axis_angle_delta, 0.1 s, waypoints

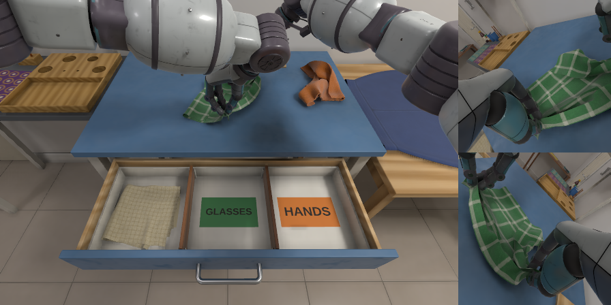R 976 -92 178, 18 0 -98, -1 100 -1, 0, tips 21 50 151, 30 69 154, 6 67 152. L 760 10 173, 0 0 -100, -53 -85 0, 0, tips 22 -50 152, 30 -68 154, 6 -66 153. Base. Head 0 50. Camera 230 0 599, 64 0 -77, 0 -100 0

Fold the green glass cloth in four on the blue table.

right position: 0.0 -0.2 0.2; rotation: 0.68 -0.56 -0.48 0.3; thumb: 0.3 1.1 -0.4; index: 0.0 -1.0 -0.3; middle: 0.0 -0.1 -0.1
left position: 0.2 0.2 0.2; thumb: 0.1 -1.4 -0.5; index: 0.0 1.0 -0.4; middle: 0.0 0.4 -0.2
base: 0.0 0.0 0.0
head: 0.0 -0.1
